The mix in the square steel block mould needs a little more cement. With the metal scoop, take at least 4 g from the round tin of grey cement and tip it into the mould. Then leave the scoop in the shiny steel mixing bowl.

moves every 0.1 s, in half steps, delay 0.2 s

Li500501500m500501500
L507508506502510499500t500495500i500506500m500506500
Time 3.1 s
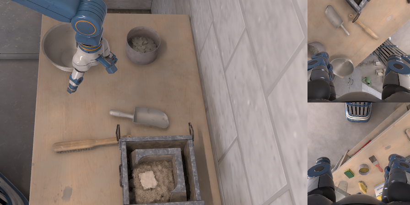C559 R411734304500600500565500576114t500428616i515570617m485570617e338653303 L478724400500600500435500424115t500572616i515429617m485429617e403652410

L516520513503526497500t500488500i500512500m500512500
L522530519504540494500i500512500m500512500
L526536524505550492500t500489499i500511499m500511499
L526540524507558489500t500490499i500511499m500511499
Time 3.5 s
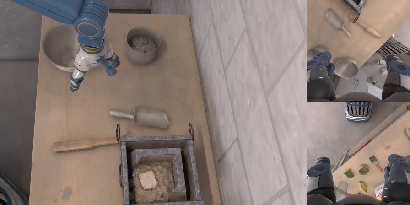C559 R411734304500600500565500576114t500428616i515570617m485570617e338653303 L480727401502600501426502433106t500565617i515437618m485437618e404653410

R498498501 L526542524507562489500t500489500i500511500m500511500
L524542525504562488500t500488500i500512500m500512500
L524542523501562487500t500488500i500512500m500512500
L522544524499562487500t500488500i500512500m500512500
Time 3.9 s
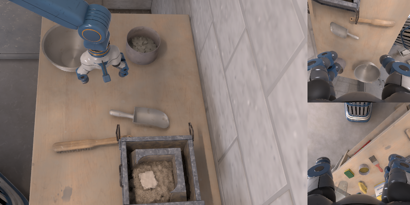C559 R411734304500600500565500576114t500428616i515570617m485570617e338653302 L486737407510599503404511473082t500553616i515449617m485449617e408656412

L521544522499564487500t500488500i500512500m500512500
L520544520498564488500t500497500i500503500m500503500
L521544522496562489500t500489497i500509498m500509498
L521546522495562487500t500496500i500503500m500503500
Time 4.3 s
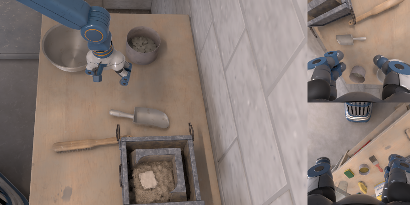C559 R411734304500600500565500576114t500428616i515570617m485570617e338653302 L491747412520598496404520521056t500540616i515462617m485462617e410659416

L520548520493564488500t500493499i500506499m500506499
L520550518492564490500t500487496i500511497m500511497
L520552518492564490500t500497500i500502500m500502500
L519554516490564491500t500503501i500498501m500498501
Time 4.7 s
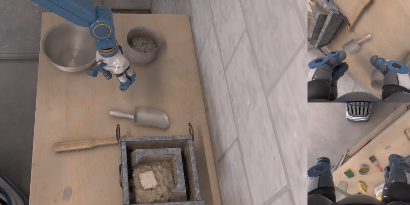C559 R411734304500600500565500576114t500428616i515570617m485570617e338653302 L496757416522596481427529561046t500534615i515467617m485466617e415666424

L518556514489564493500
L518560514488564496500
L519564512488562496500
L517568506490556495500
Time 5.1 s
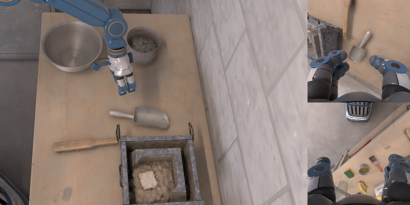C559 R411734304500600500565500576114t500428616i515570617m485570617e338653302 L500770420514592464466538586044t500534615i515467617m485467617e422683434

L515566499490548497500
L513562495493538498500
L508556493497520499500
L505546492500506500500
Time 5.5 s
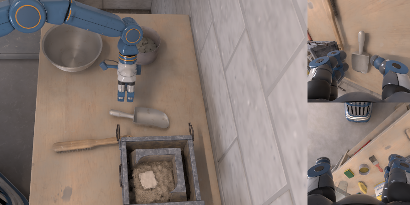C559 R411734304500600500565500576114t500428616i515570617m485570617e338653303 L504785421499589454503546589047t500535616i515466617m485466617e431709435

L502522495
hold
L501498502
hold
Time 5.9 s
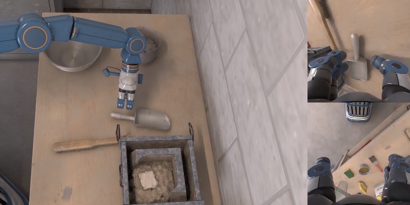C559 R411734304500600500565500576114t500428616i515570617m485570617e338653303 L505793419496588453508547588047t500535616i515466617m485466617e434724429

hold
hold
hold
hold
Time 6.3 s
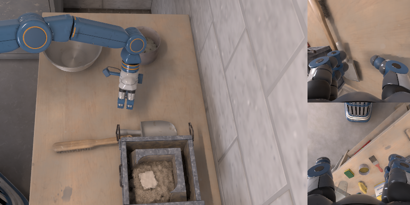C559 R411734304500600500565500576114t500428616i515570617m485570617e338653303 L505793420496588453508547588047t500535616i515466617m485466617e434724429

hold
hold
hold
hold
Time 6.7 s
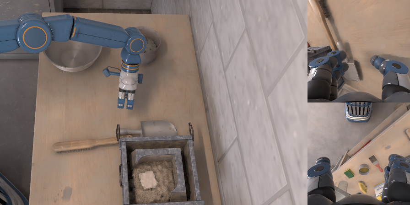C559 R411734304500600500565500576114t500428616i515570617m485570617e338653303 L505793420496588453508547588047t500535616i515466617m485466617e434724429

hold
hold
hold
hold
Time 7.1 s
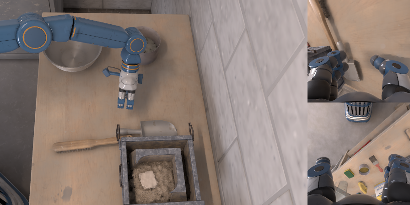C559 R411734304500600500565500576114t500428616i515570617m485570617e338653303 L505793420496588453508547588047t500535616i515466617m485466617e434724429

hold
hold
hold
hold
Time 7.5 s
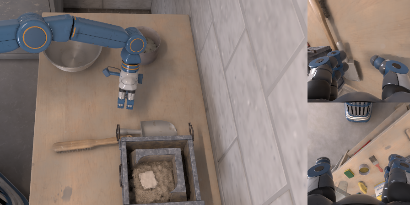C559 R411734304500600500565500576114t500428616i515570617m485570617e338653303 L505793420496588453508547588047t500535616i515466617m485466617e434724429

hold
L514500492506496493500
L530502484512494487500
L543502477516492481500
L550506474519490478500
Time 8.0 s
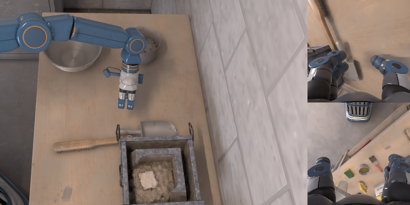C559 R411734304500600500565500576114t500428616i515570617m485570617e338653303 L506793419498589455508545589047t500535616i515466617m485466617e434722429

L555504475520488475500
L557506474522488474500
L554510473523488476500
L548520475519490478500
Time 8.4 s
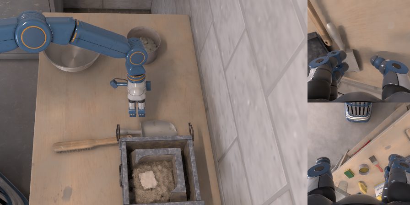C559 R411734304500600500565500576114t500428616i515570617m485570617e338653303 L517794414515594469507531595047t500535616i515466617m485466617e436717425

L530536484511494485500
L511548496506498493500
L498540505502500499500
L488526509501500502500
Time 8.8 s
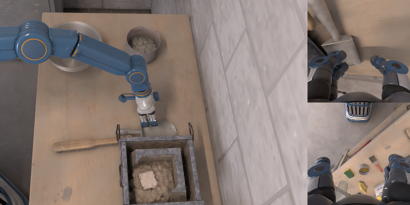C559 R411734304500600500565500576114t500428616i515570617m485570617e338653303 L527799408531594483504517599047t500535616i515466617m485466617e438720417

L480512516501500504500
L474504521500500506500
L471500524500500506500
L470500522500502506500
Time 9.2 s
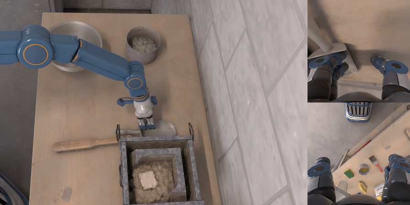C559 R411734304500600500565500576114t500428616i515570617m485570617e338653303 L525805410530594484504515599047t500535616i515466617m485466617e438723417

L472496521498502507500
L475492518497502508500
L486476509491502510500
L496458501483502513500
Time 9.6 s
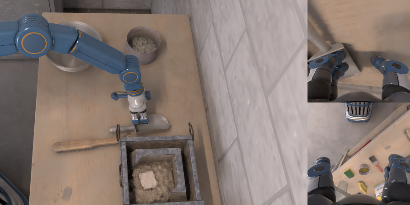C559 R411734304500600500565500576114t500428616i515570617m485570617e338653303 L518805415525595484504516599047t500535616i515466617m485466617e436717422

L487454494477502517500
L472458489473502519500
L454468485473502519500
L442478483474502516500
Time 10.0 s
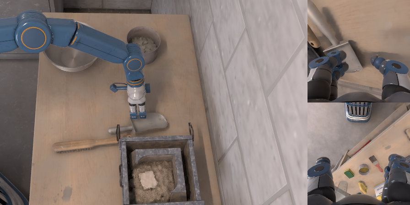C559 R411734304500600500565500576114t500428616i515570617m485570617e338653303 L516798416516595472503528596047t500535616i515466617m485466617e436717425

L445488485478502515500
L457490489481502512500
L476494494
L492498497497500503500
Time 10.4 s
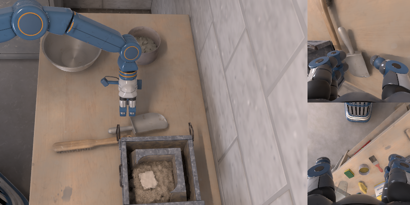C559 R411734304500600500565500576114t500428616i515570617m485570617e338653302 L505793412504589454500546589047t500535616i515466617m485466617e433712432

hold
hold
L507504495506494500500t500503500i500498500m500497500
L514510491513484499500
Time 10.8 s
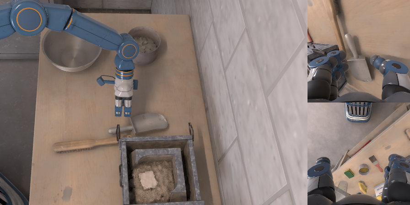C559 R411734304500600500565500576114t500428616i515570617m485570617e338653303 L502792411501587450498550587047t500535616i515466617m485466617e432711434

L520512484518478497500t500502500
L523512483523476498500
L525512482523474498500i500499500
L525514482523476498500
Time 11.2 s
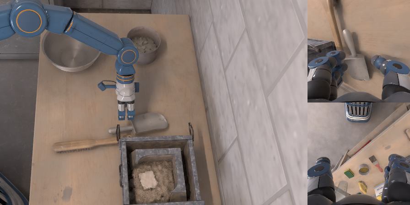C559 R411734304500600500565500576114t500428616i515570617m485570617e338653303 L505794409506591458489542590051t500538616i515464617m485464617e433709431

L518526487518482497500
L512536491512488498500
L504536499508496499500
L501526504504504500500
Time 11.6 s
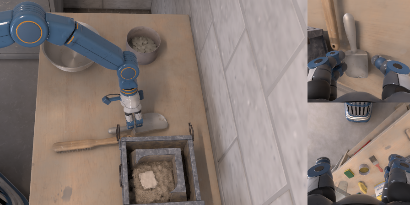C559 R411734304500600500565500576114t500428616i515570617m485570617e338653303 L510798405513596475474528593052t500538616i515464618m485463617e436707421

L499516513504512500500
L500506522504520500500
L499502526503526501500
L501500525503526501500
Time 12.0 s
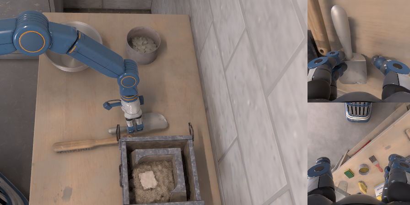C559 R411734304500600500565500576114t500428616i515570617m485570617e338653303 L511804406513597479476523594052t500538616i515463618m485463617e437712419

L500492517498520501500
L499480509494514500500i500502500
L500464504487510501500i500501500
L494456500480508503500
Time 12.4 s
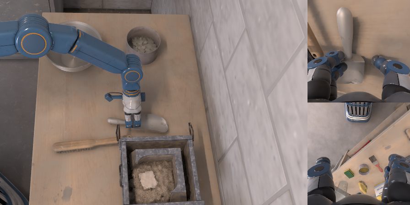C559 R411734304500600500565500576114t500428616i515570617m485570617e338653303 L511804411508597478493523597053t500538616i515463618m485463617e437717421

L478462504474506506500
L462472508472506506500
L460478509474504506500
L468482506479504506500
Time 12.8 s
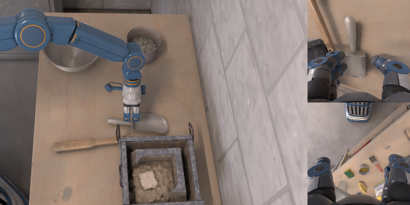C559 R411734304500600500565500576114t500428616i515570617m485570617e338653303 L509796412504593464499536593052t500538616i515464618m485463617e435715426

L482490503486502503500
R500500500
hold
hold
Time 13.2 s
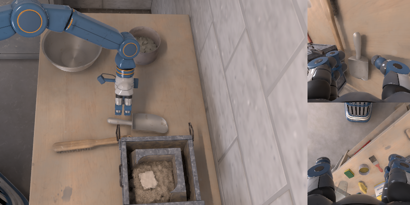C559 R411734304500600500565500576114t500428616i515570617m485570617e338653302 L502792413500587450500550587052t500538616i515464618m485463617e432712434

L504522488498502501500t500497500i500503500m500503500
L508542476498504501500t500495500i500505500m500505500
L506548472498504501500i500505500
L503542473t500495500i500505500m500505500
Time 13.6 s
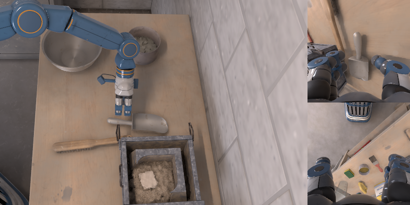C559 R411734304500600500565500576114t500428616i515570617m485570617e338653303 L502794412500586449500551586052t500538616i515464618m485463617e432715433

L498532479t500495500i500505500m500505500
L499522485t500495500i500505500m500505500
L499514492t500495500i500505500m500505500
Lt500496500i500505500m500505500
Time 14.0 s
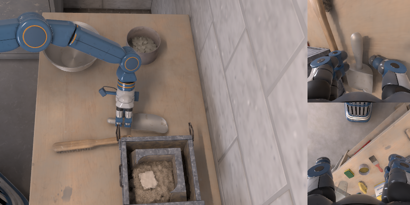C559 R411734304500600500565500576114t500428616i515570617m485570617e338653303 L503803406499586448502552586041t500532616i515469618m485469617e434723429

L499506496t500496501i500505500m500505500
Lt500497501i500506500m500505500
Lt500497501i500506500m500505500
Lt500496501i500506500m500505500
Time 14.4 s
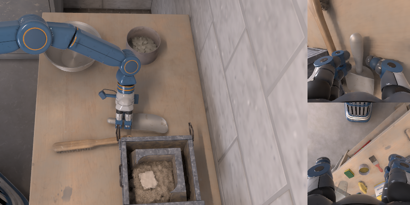C559 R411734304500600500565500576114t500428616i515570617m485570617e338653303 L503805405499586449502551586029t500525615i515474618m485474618e434724428

L498502501t500496501i500506500m500505500
Lt500495500i500506499m500506499
Lt500495500i500506500m500506500
Lt500500499i500501499m500506500
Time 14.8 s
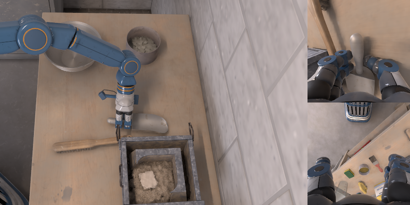C559 R411734304500600500565500576114t500428616i515570617m485570617e338653303 L503805405499586449502551586019t500521616i515480618m485479618e434725428

Lm500503500
Lt500491495i500509495m500506496
Lt500483490i500515492m500512492
Lt500477485i500520489m500516489
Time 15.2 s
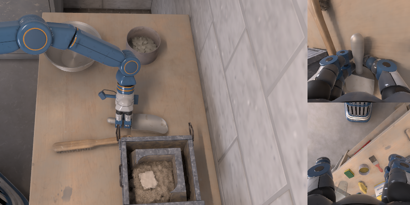C559 R411734304500600500565500576114t500428616i515570617m485570617e338653303 L503805405499586448502552586016t500520616i515481618m485483618e434725428

Lt500479486m500516489
Lt500481486
L500496500t500482487i500519488
hold
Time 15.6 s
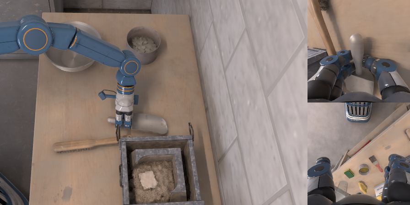C559 R411734304500600500565500576114t500428616i515570617m485570617e338653303 L503806405499586448502552586011t500516615i515482618m485483617e434725428

hold
hold
L498480507
L499460515
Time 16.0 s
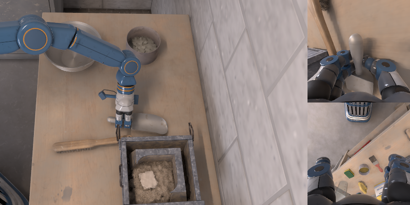C559 R411734304500600500565500576114t500428616i515570617m485570617e338653303 L503805405499586448502552586011t500516614i515482618m485483617e434725428

L501442525500496500500
L503430531500488504500
L506424538500472511500
L509426541498458518500
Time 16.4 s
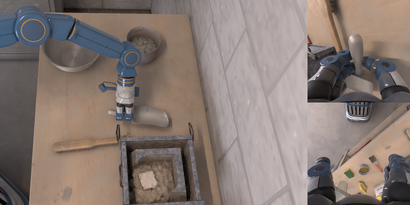C559 R411734304500600500565500576114t500428616i515570617m485570617e338653303 L503796409500586449499551586010t500516614i515483618m485483617e434718431

L509432541495452521500
L510442539494452519500
L513450534492452518500
L514454531492450518500t500483489i501519488m499517489
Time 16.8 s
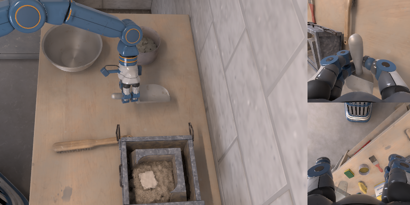C559 R411734304500600500565500576114t500428616i515570617m485570617e338653303 L505780418505585447465551579010t500516614i515483618m485484617e431709435

L516458530489452517500
L516460530487452516500
L517464532486452514500
L521464533485452512500
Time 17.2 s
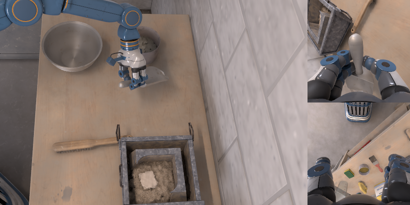C559 R411734304500600500565500576114t500428616i515570617m485570617e338653303 L509770425514582444432549555010t500516614i515483617m485484617e429704437

L523464532485450512500
L523466532483450511500
L524470534481452507500
L525470538481452505500
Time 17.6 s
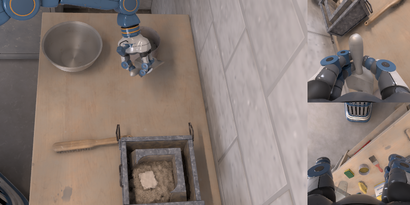C559 R411734304500600500565500576114t500428616i515570617m485570617e338653303 L513762432527577443413545519010t500516614i515483617m485484617e427702440

L526470541481452505500
L529472542480450503500
L529472547481450501500
L529472549480452499500
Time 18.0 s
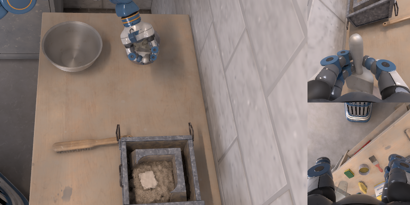C559 R411734304500600500565500576114t500428616i515570617m485570617e338653303 L519756441545570445411541479010t500516614i515483617m485484617e424700443

L528474556480452497500
L529478560481452494500
L527480565483452494500
L525482565485456493500
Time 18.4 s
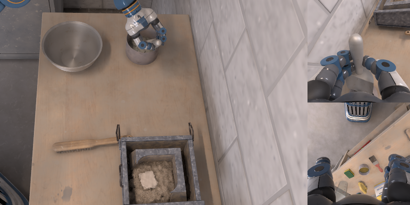C559 R411734304500600500565500576114t500428616i515570617m485570617e338653303 L526751452565562456427535441010t500516614i515483617m485484617e422698447

L519486561486462492500
L514492553489470493500
L507498529494484496500
L502500510m499518488
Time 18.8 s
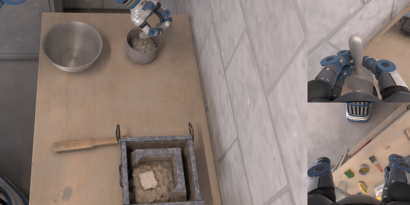C559 R411734304500600500565500576114t500428616i515570617m485570617e338653303 L530747466580554472451529418010t500516614i515483617m485484617e420698449

hold
hold
hold
hold
L496520506493498494500
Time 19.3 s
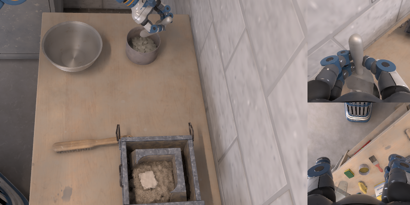C559 R411734304500600500565500576114t500428616i515570617m485570617e338653303 L531747469581552474455529415010t500516615i515483617m485484617e419699450

L492542514485498489500
L489558521480498486500
L490562523480498486500
L490560514486498490500
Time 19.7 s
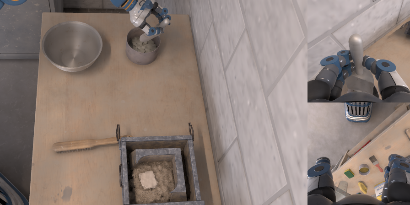C559 R411734304500600500565500576114t500428616i515570617m485570617e338653303 L530754470584545472457525413010t500516615i515483617m485484617e418703453

L494552507
L499542503499500498500
L501534497502500499500
L502526495508500505500
